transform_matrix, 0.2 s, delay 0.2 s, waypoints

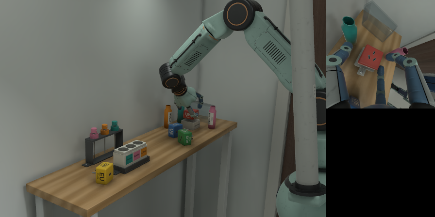R 523 -69 86, 13 -73 -67, -98 -21 4, 66, tips 0 -77 146, 20 12 147, -20 12 147. Camera -473 1055 480, 70 -66 -25, -68 -73 3
matrix: 0.171 -0.977 0.126 0.523 -0.646 -0.208 -0.735 -0.069 0.744 0.044 -0.666 0.086; gripper: 0.066; thumb: 0.000 -0.077 0.146; index: 0.020 0.012 0.147; middle: -0.020 0.012 0.147

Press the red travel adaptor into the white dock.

matrix: 0.192 -0.973 0.126 0.522 -0.787 -0.230 -0.572 -0.070 0.586 0.011 -0.810 0.112; gripper: 0.065
